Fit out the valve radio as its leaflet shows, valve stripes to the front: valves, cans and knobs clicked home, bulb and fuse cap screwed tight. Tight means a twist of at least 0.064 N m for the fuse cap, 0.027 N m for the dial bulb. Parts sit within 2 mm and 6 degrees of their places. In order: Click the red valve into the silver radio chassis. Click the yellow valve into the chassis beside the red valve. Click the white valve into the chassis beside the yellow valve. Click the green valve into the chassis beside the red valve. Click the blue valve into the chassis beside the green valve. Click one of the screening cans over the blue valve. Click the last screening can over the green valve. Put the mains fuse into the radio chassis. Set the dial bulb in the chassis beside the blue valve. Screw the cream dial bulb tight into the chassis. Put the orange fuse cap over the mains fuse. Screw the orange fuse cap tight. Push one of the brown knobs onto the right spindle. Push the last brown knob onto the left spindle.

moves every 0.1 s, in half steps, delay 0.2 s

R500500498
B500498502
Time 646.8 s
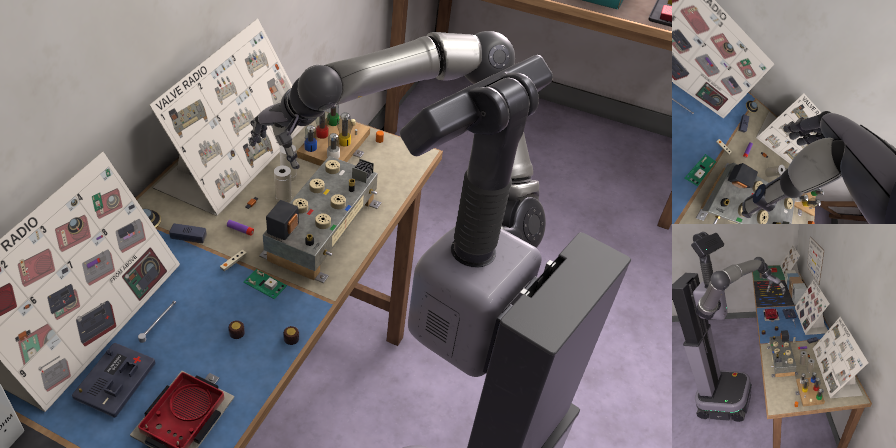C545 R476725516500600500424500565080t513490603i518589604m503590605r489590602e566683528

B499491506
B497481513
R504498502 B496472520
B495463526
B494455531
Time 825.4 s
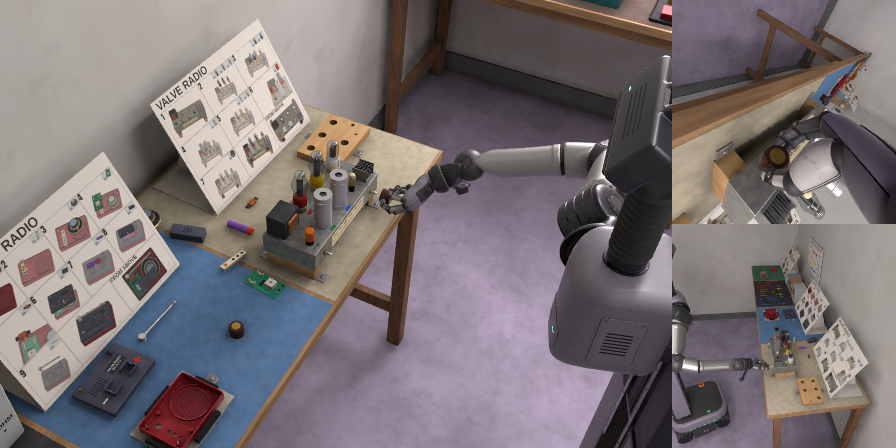C545 R534808577425541552455526415024t512520604i520556605m506557605r492536547e643759552

R475498509
R477498509
R479498510
R481498508
R481498508
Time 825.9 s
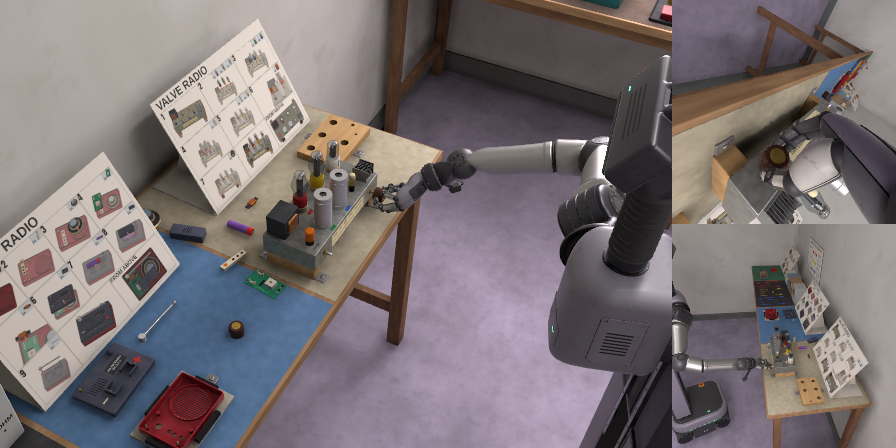C545 R530808579425541552455526415024t512520604i520556605m506557605r492536547e638758554

R483498506
R481498508
R479498508t504530488
R479498510
hold
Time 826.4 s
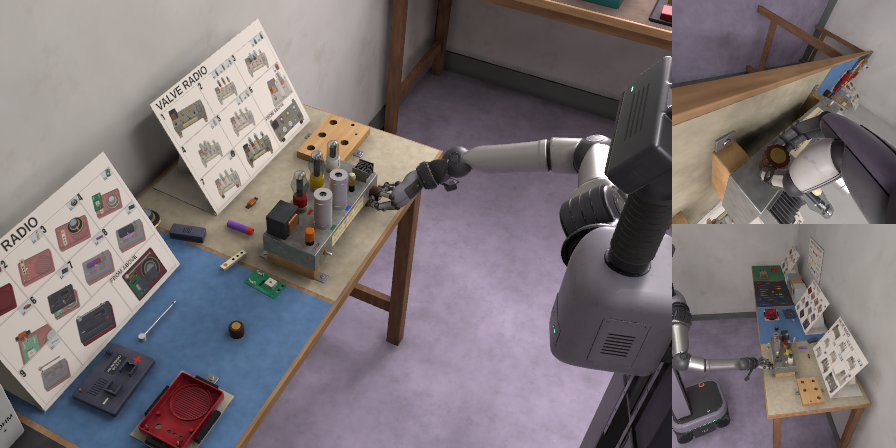C545 R528809580425541551455526414024t513520604i520556605m506556604r492536547e635758555

R481498510
R479498510
R478498512
R476498511
hold
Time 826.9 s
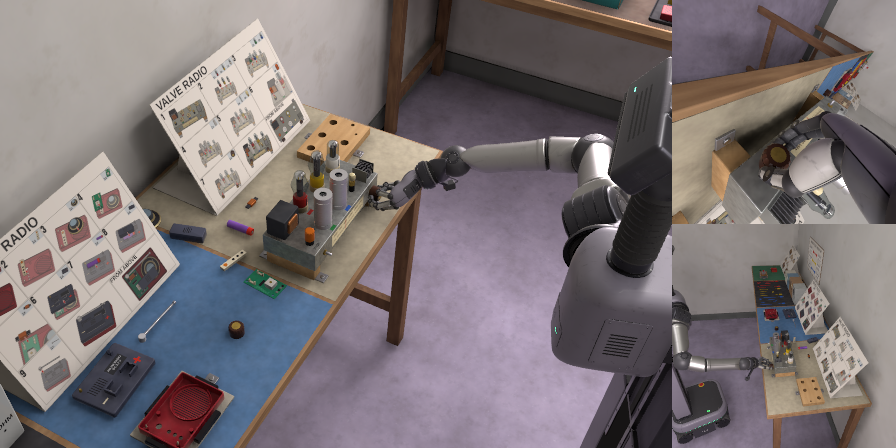C545 R527808580425542551455526414023t515520604i520555605m506556604r492536547e634758556

hold
hold
hold
R500498498t500519495i499492498m499492498
R504492497t500503500i500499500m500499500
R504492497t500499500i500501500m500501500
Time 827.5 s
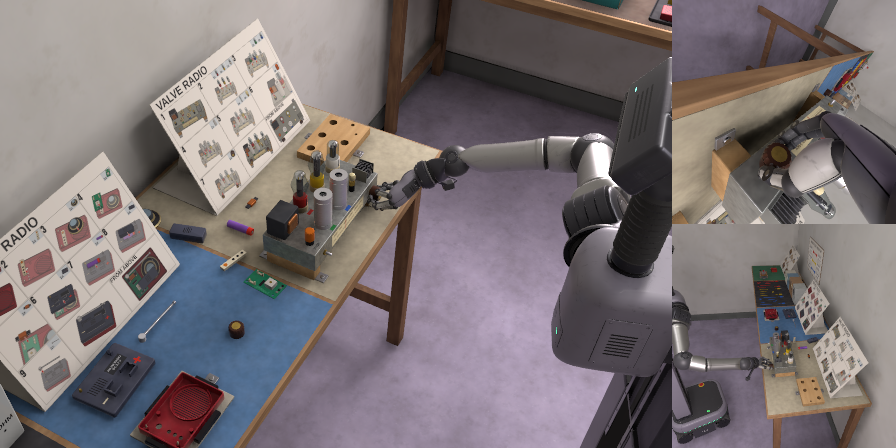C545 R527809580425542551456526414023t515519604i520554605m506556603r492536547e634757556

R507490495500500502500t500498500i500502500m500503500
R515490490t500497500i500503500m500504500
R528486481t499495500i500507500m500506501r500499501
R546480473t498488500i500516500m500515501r500499504
R554472470m500512501r500499504
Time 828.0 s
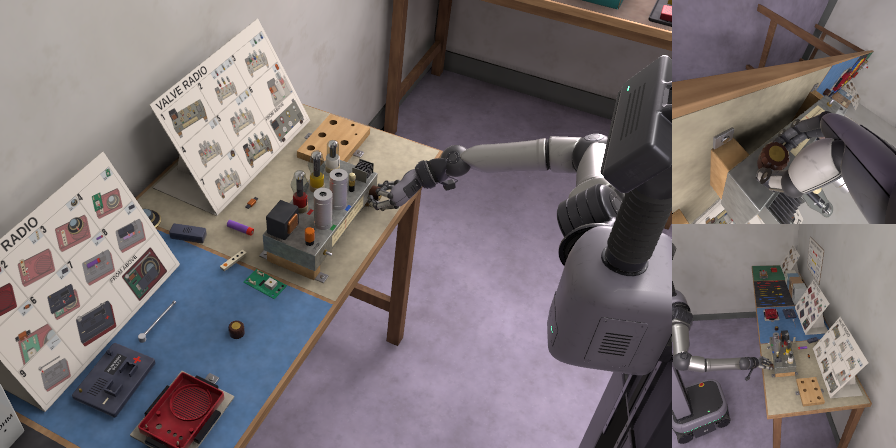C545 R528807579425541552455526414031t516516604i520559605m506559604r492536547e638758555

R549466474t498493500i500509500m499509501r500499505
R537464480r500499505
R522472488
Rr500500503
R502492496
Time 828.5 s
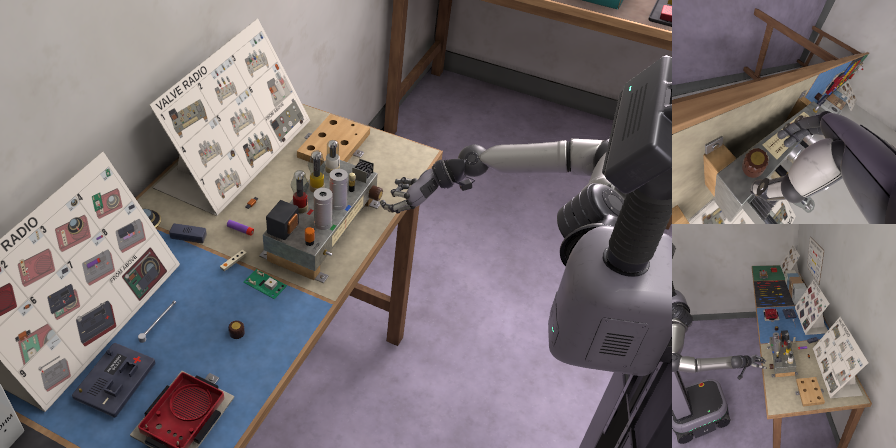C545 R537803575425541552455525414056t513505604i520573605m505573605r492534553e646756551

hold
hold
hold
B501503500
B504513500
B510527500
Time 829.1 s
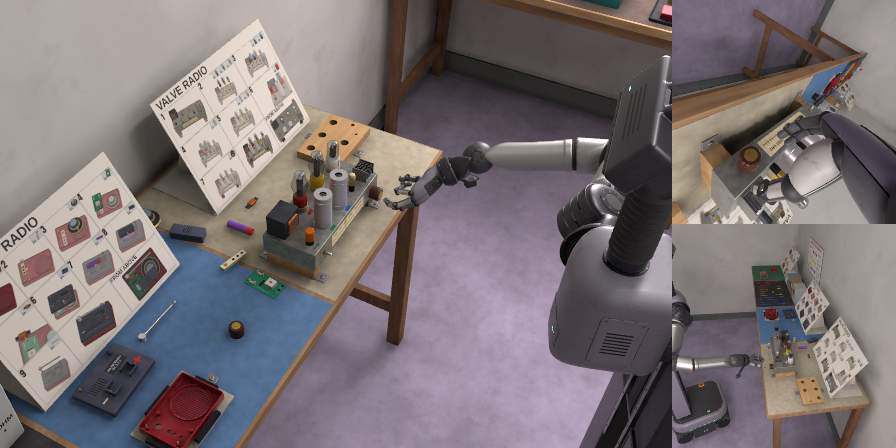C545 R538801575425541552455525414056t513505604i520573605m505573606r492534556e648755550

B515541500
B518551500
B520557501
B521558501
B520555500
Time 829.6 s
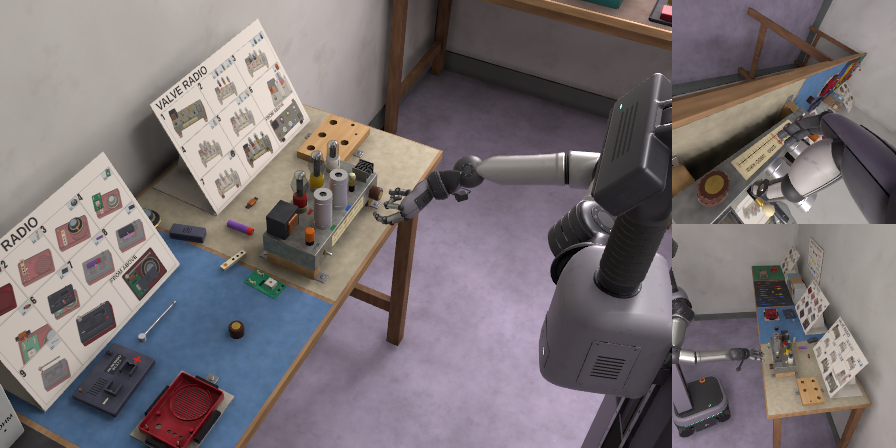C545 R529801557425541552455526414056t513505604i520573605m505573606r492534556e637755531

B517548500
B514538500
B509526500
hold
hold
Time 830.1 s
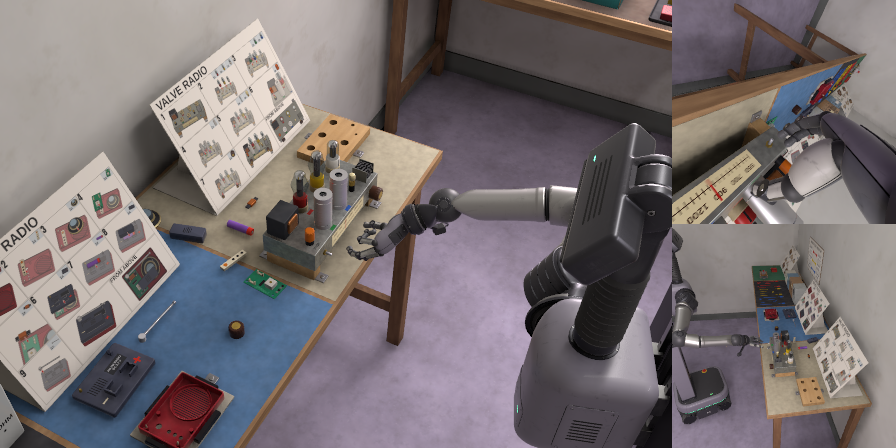C545 R516801535425541552455526414056t513505604i520573605m505573606r492534556e627756512

hold
hold
hold
hold
hold
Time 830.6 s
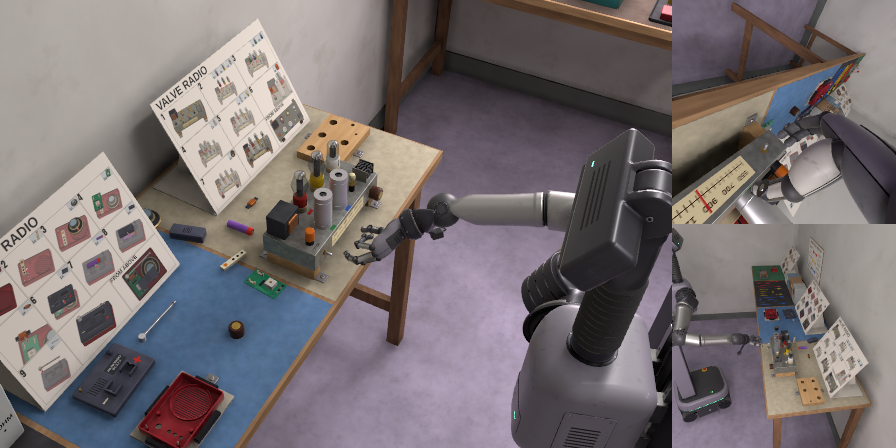C545 R515801534425541551455525414056t513505604i520573605m505573606r492534556e625755509

hold
R489480493493506495500
R474464483485510488500
R450458466476516481500
R429468451469520476500
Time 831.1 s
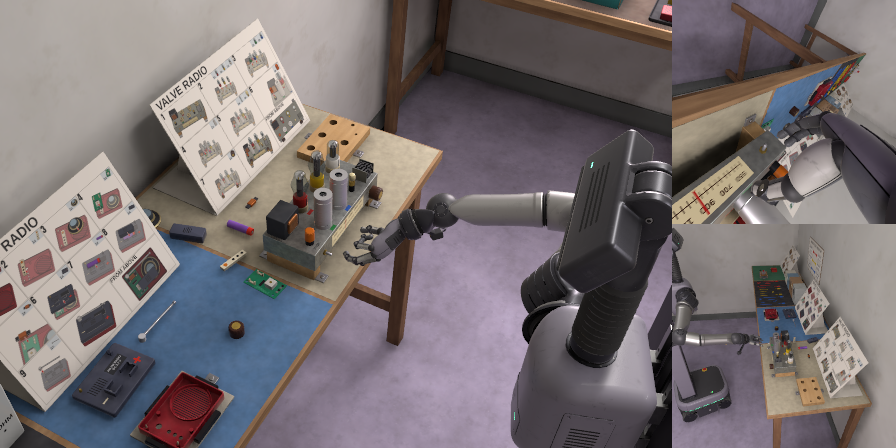C545 R515801533425541552455525414056t513505604i520573605m505573606r492534556e625755510

R413480439465522476500
R405492432461524475500
R405498432461526475500
R405500434461526473500
R407502436461526473500
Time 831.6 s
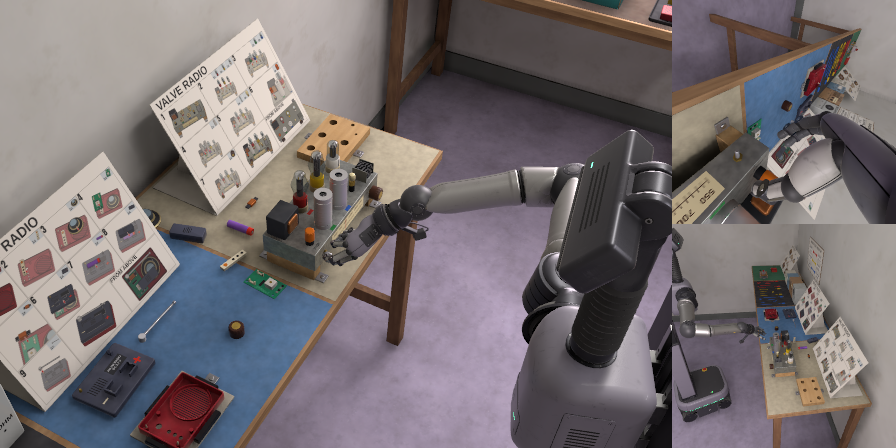C545 R502796524440563549447515417056t513505604i520573605m505573606r492534556e607742518

R405502436461524473500
R405502436461524473500
R405502436463524473500
R407502436463524473500
R407502436463526473500
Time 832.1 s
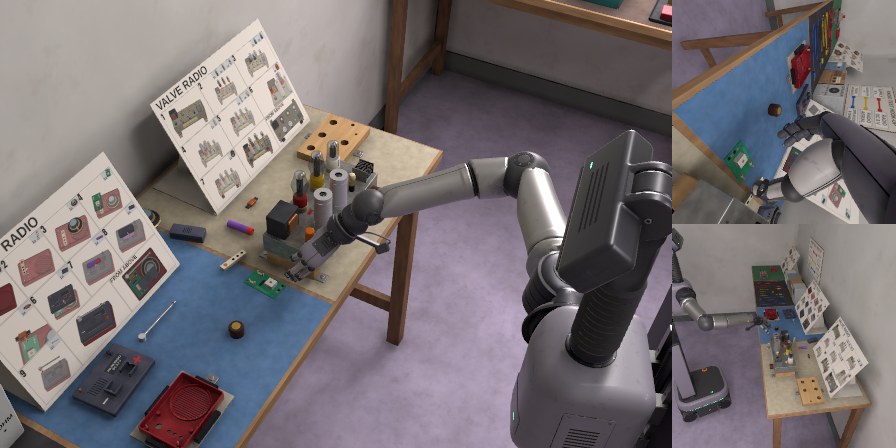C545 R486797513459582540436506423056t513505604i520573605m505573606r492534556e588740519

R407504438463524473500
R407506438463524473500
R409512439463524473500
R412520441463524475500
R428536449465524476500
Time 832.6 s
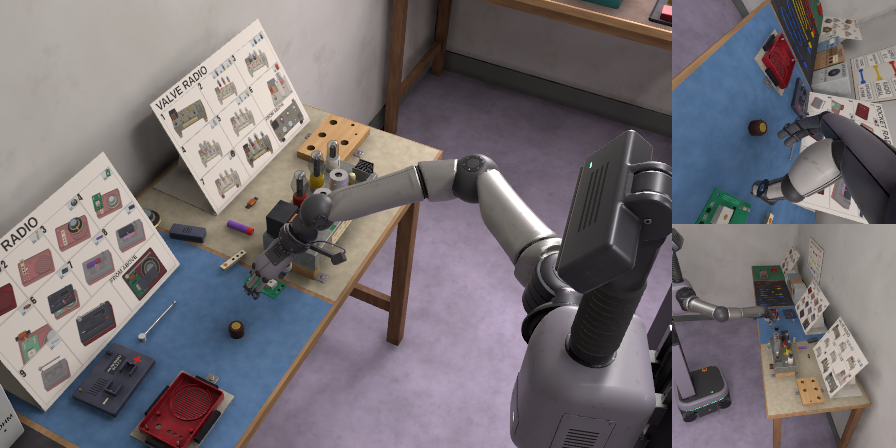C545 R467799500483596520424501435056t513505604i520573605m505573606r492534556e560738511

R444548461468520480500
R467550476478514485500
R483544488
R497530496496504498500
R500514498
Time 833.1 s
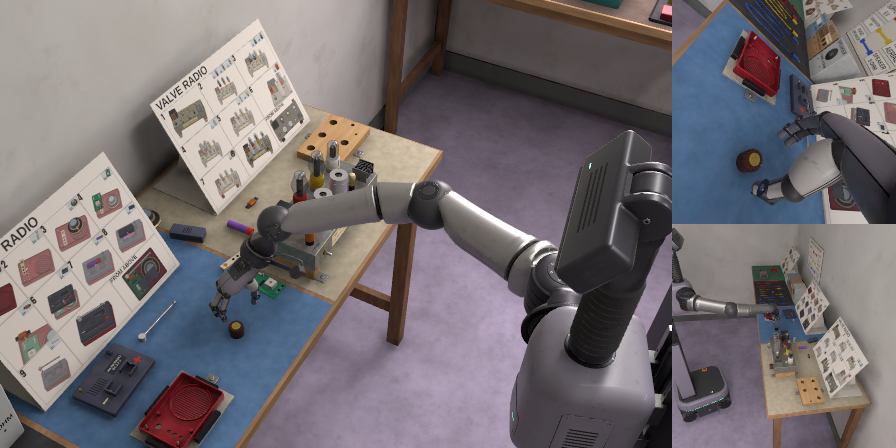C545 R455807491500600501416500446056t513505604i520573605m505573606r492534556e545744500

hold
hold
hold
hold
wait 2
R502496498
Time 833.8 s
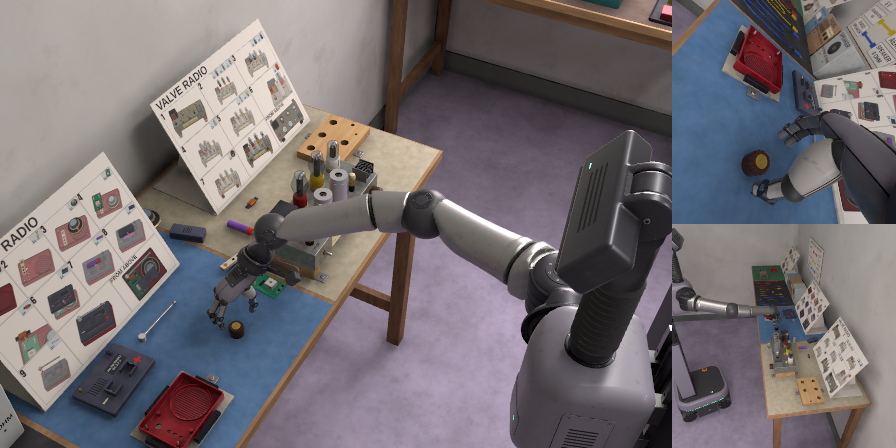C545 R455810491500600500416500446056t513505604i520573605m505573606r492534556e544745499

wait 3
R500514496t500506500i500495500m500495500
R499530494
R499544494i500495500m500495500
R498546496t500505500i500495500m500495500
R500538496i500495500m500495500
R502530498t499504500i500495500m500494500
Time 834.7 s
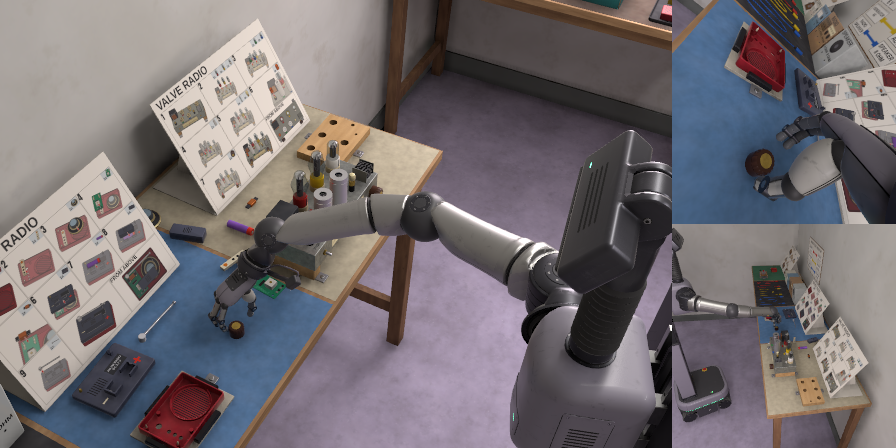C545 R455814490500600500416500446045t513510604i520568605m505568606r492534556e543748498

Rt499504500i500495500m500494500
Rt500504500i500495500m500494500
R500502498t500504500i500494500m500494500
Rt500504500i500494500m500494500
Rt500504500i500494500m500497500
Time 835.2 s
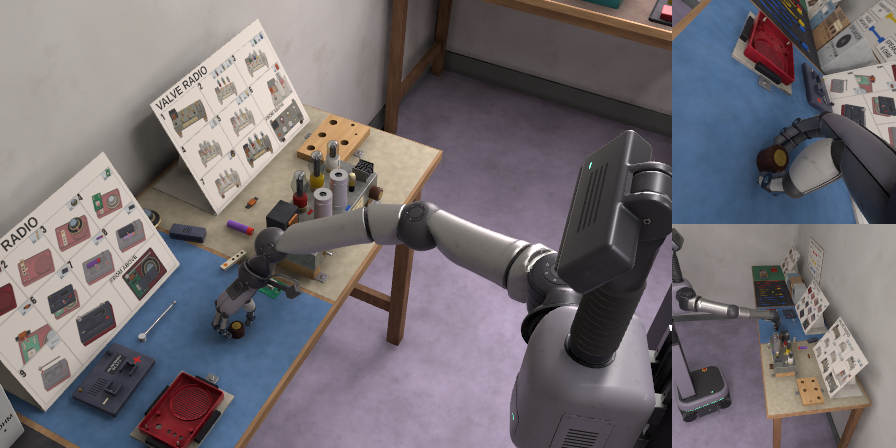C545 R455819490500600500416500446031t513516604i520560605m505559606r492534556e543751496

Rt500499500i500494500m500500499
Rt500506499i499497499m500495498
R502494498t501518495i498492497m500490496r500500498
R502476498t503529491i498488496m500486495e507494509
R502450498t502523493i499491497m500489496r500500497
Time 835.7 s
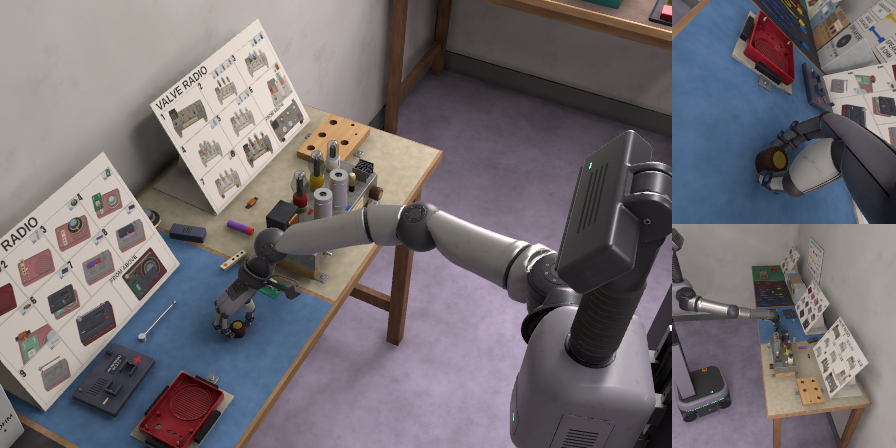C545 R455819490500600500416500446026t512516605i520555606m505556605r492534556e542751496

R500416498t502522494i499491497
R500390498r500500498
R502368498r500500498
R502356496
R502350498r500500498
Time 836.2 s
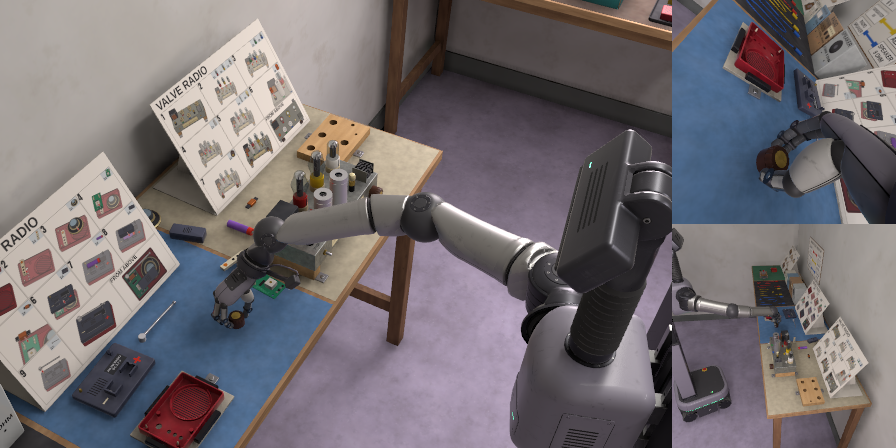C545 R454807490500600500416500446024t513519604i520554605m506556605r492534552e545743500

R502348498e511440507
R502348498r500500498
R502346498
R502346498
R502350496r500501498
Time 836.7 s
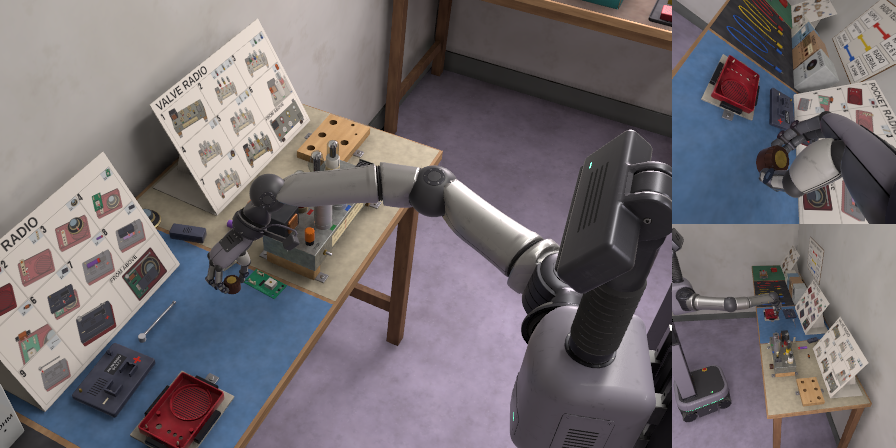C545 R455779490500600500415500447024t513519604i520554605m506556605r492534549e547731501

R502372496
R502400496
R502438496
Rr500501500
R500486498
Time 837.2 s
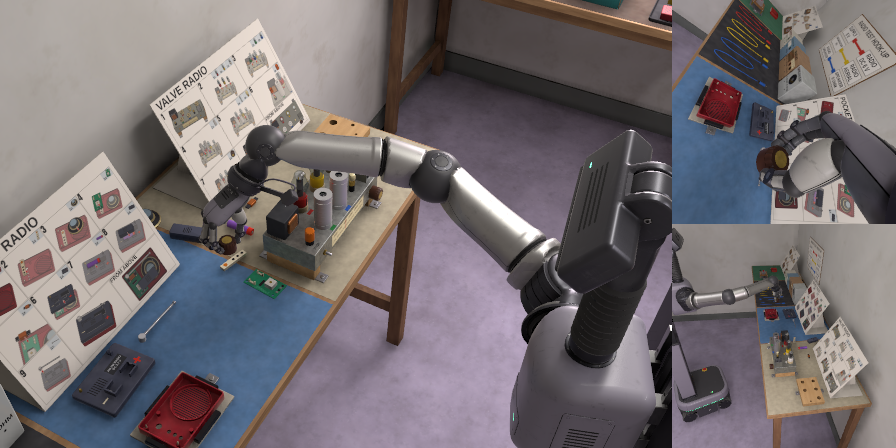C545 R455754490500600500415500447024t513519604i520554605m506556605r492535547e546721498

hold
hold
hold
hold
R502502502
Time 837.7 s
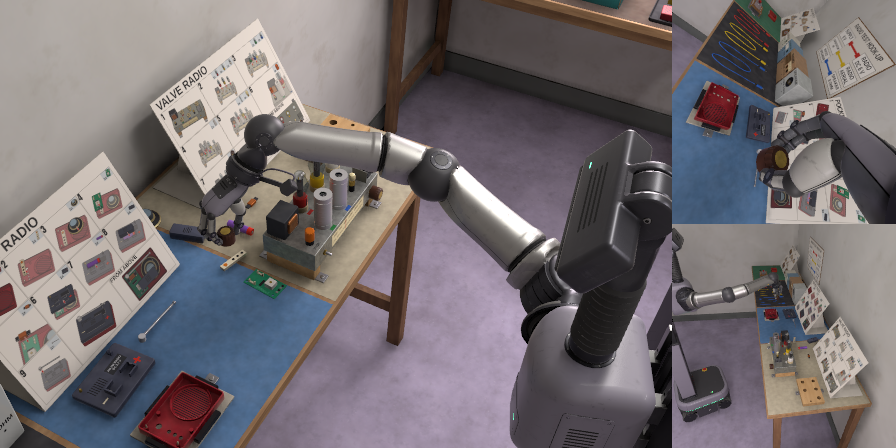C545 R455751490500600500416500446024t513519604i520554605m506556605r492536547e545720497

R502508514504502502500
R502520532507504505500e508518515
R503530555513506508500e515526522
R505540575521508513500e524532531
R509542594528506517500e534534538
R518538603538504521500e547534546
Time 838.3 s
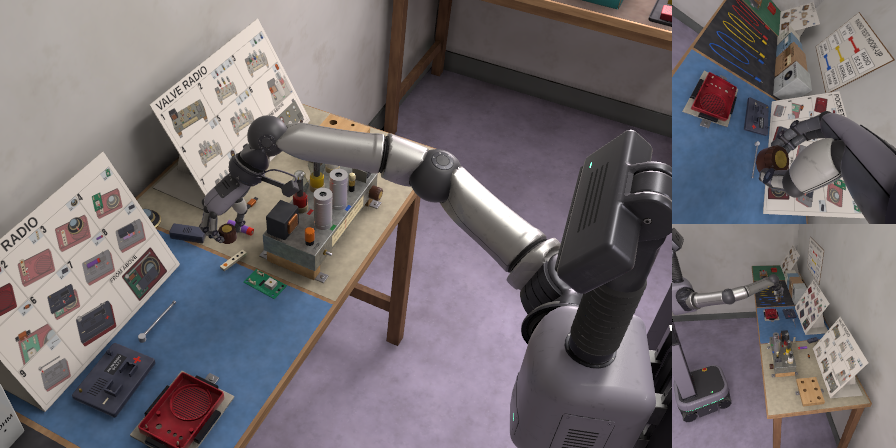C545 R454756498497600506414500449024t513519604i520554605m506556605r492536547e547724500

R527530608543502525500e562528552
R538520605547500528500e578526556
R548516602551496528500e586532557
R557512595553494531500e602532555
R568508591554492533500e613538552
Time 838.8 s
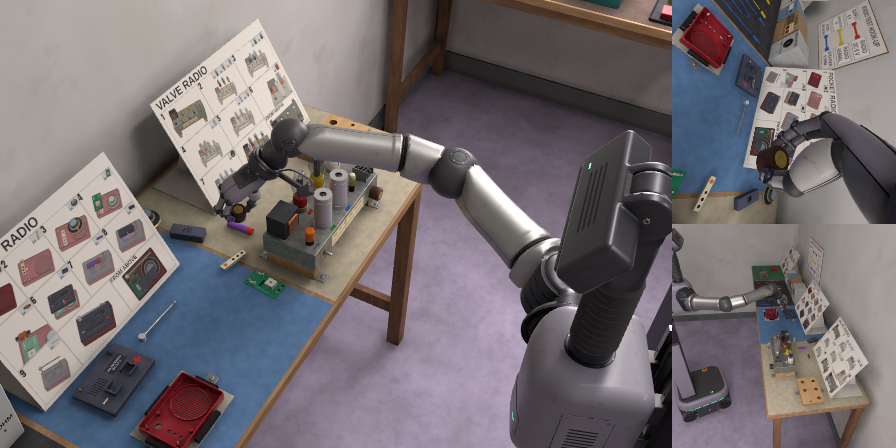C545 R458762517483594529413500450024t513519604i520554605m506556605r492536547e555728507

R581506584556488535500e625538547
R592502575556486535500e638538539
R601498565556482537500e647534530
R607494549554480539500
R599490532548478534500
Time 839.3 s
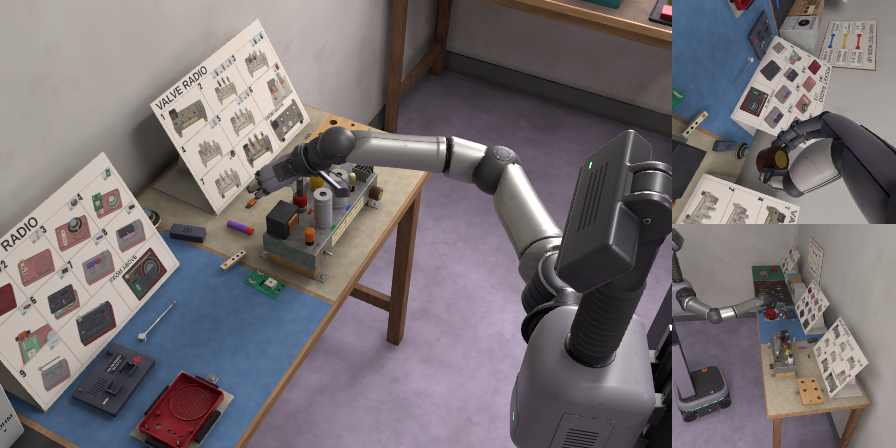C545 R471763535461572558417500444024t513519604i520554605m506556605r492536547e577735517

R583490516537482527500
R560490505526486519500t503523493m499488495
R544492501518490514500
R534494498513492512500
R530496500511492509500t502523493
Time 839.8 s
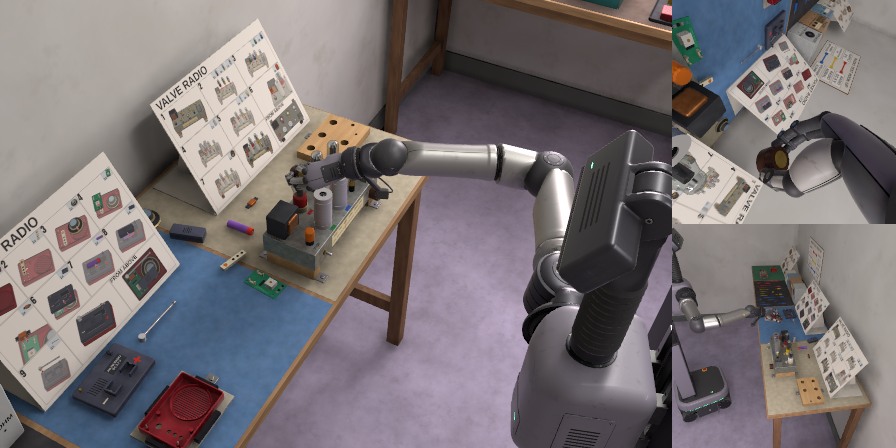C545 R487760542441543568425500434024t513519604i520555605m505556605r492536547e603740519

R527494497509494509500
R525492495509494509500
R525490493509492509500
R529490489511490509500
R534490486513488512500
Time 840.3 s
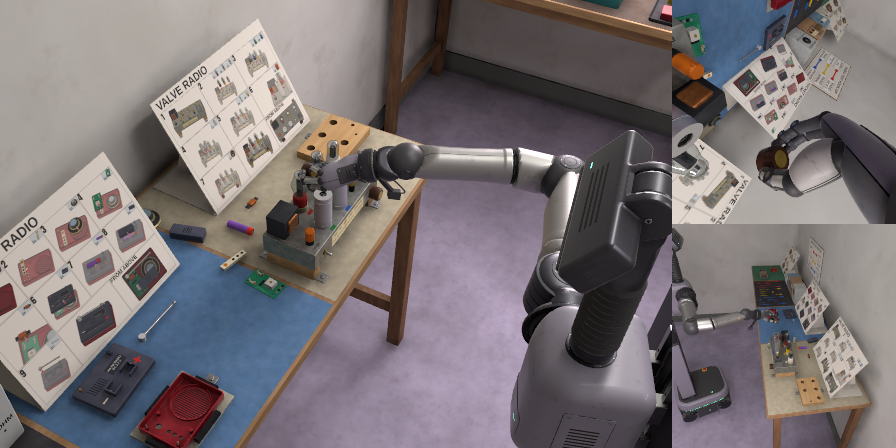C545 R492759541435535568428500431024t514519604i520555605m505556605r492536547e610740517

R538490484513488512500
R540490483512488514500
R545488479512486514500t501524493i498489497m500487495e553520478
R552486470514482516500t501527491i498488496m500486494e556558470
R563482459518478520500t501528490i498487496m499485494e564600455
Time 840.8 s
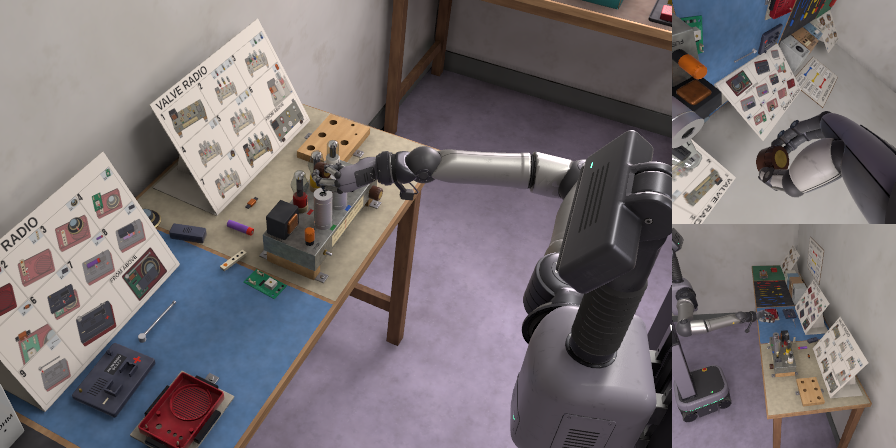C545 R500757539427524564434500425024t514519604i520555605m505556605r492536547e619742514

R569482446517474522500t501529489i498486495m499484493e560636441
R568482438515472524500e550634434
R562484437513474522500e553564446
R551486442512476518500e553502462
R542490453508482513500e551456476
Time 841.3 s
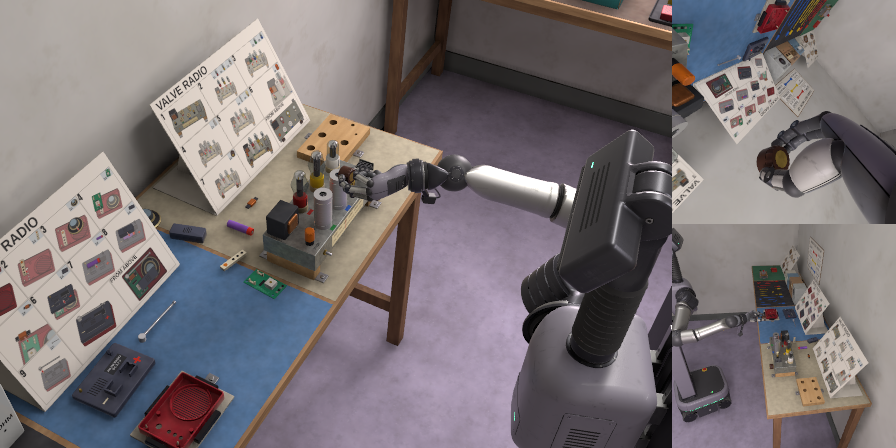C545 R511754532418509556444500417023t513519604i520554605m505556605r492536547e629757507

R530490465507486509500e542440487
Re525440497
R507496489e514458500
Re506478501
Re502492500
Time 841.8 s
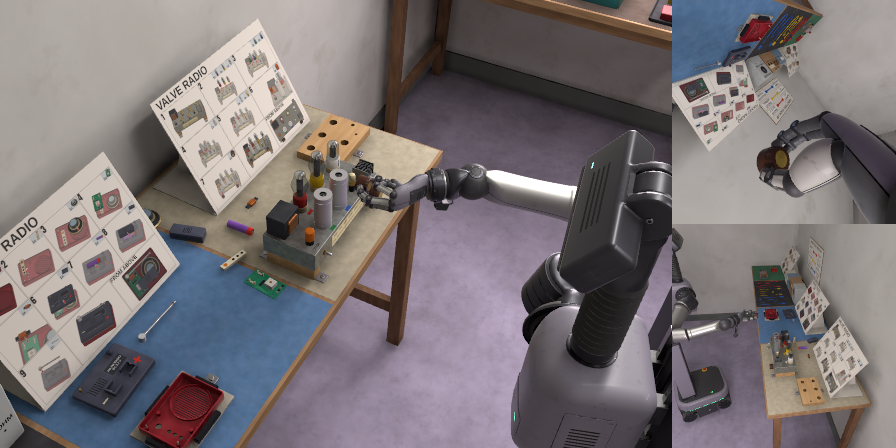C545 R518752524412500547453500412023t513519604i520554605m505556605r492536547e638751502

Re502496500
Re502496500
Re500500500
Re500500500
Re500502500
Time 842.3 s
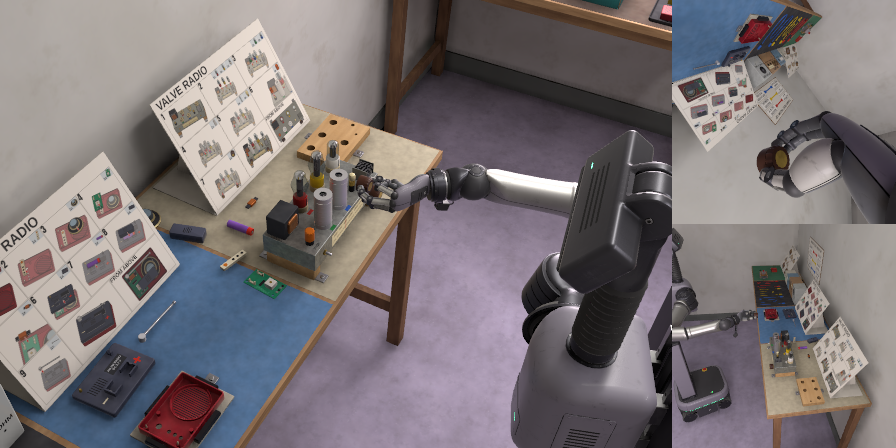C545 R518752523411500546454500411023t513519604i520554605m505556605r492536547e638750502

Re500502500
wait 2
R498522500509500495500
R498548500519500490500
R496580500530500483500
R496602500539500480500
R496616500543500477500
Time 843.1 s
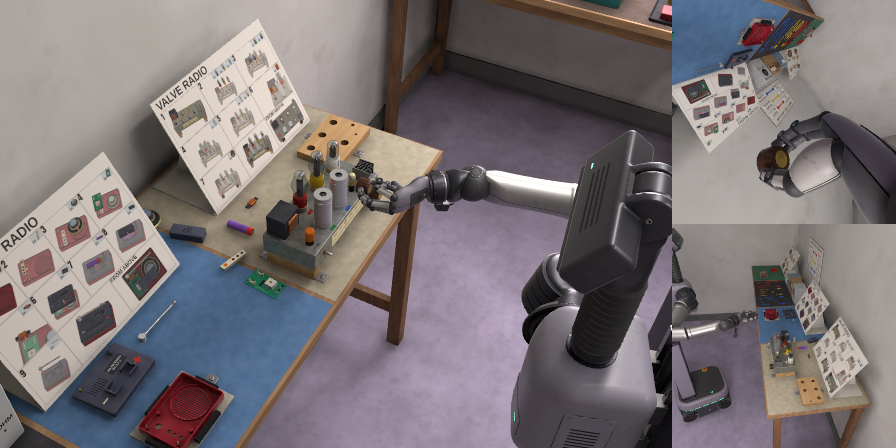C545 R518754523411500546454504411023t513519604i520554605m505556605r492536547e638751502

R496622500545500475500
R496624500548500473500
R496626500548500473500
R496626500548500473500e483522506
R496626500548500473500e479518510
